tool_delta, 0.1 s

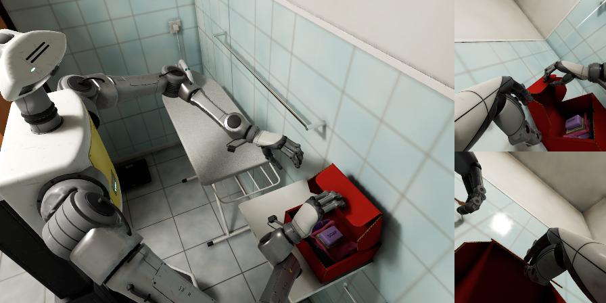R 285 729 515, 92 10 39, 9 -100 4, 7, tips 17 42 133, 24 65 135, 7 65 134, -11 63 133. L 168 740 677, 55 77 -33, -66 64 39, 64, tips 12 -11 134, 25 -91 136, 7 -91 135, -11 -92 131. Base. Camera 999, -4 70 71, 100 6 0

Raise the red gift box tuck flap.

R500497490504500500509t499492500i499504499m499506501r500507500 L500500500t500500500i500500500m500500500r500500500 B500500500
